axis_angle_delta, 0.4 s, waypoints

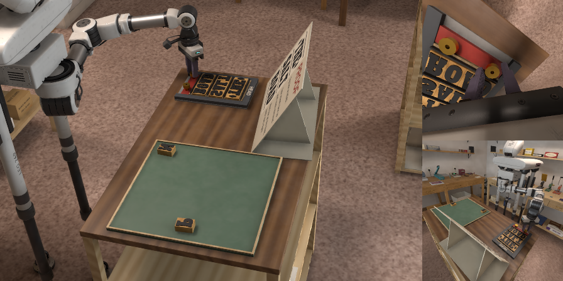R 517 461 48, 1 0 -100, -72 69 0, 31. Base. Camera 1181 -1363 1226, -25 75 -61, 96 28 -5

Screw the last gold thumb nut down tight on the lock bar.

position: -0.1 0.1 0.0; rotation: -0.01 0.00 1.00 50.5
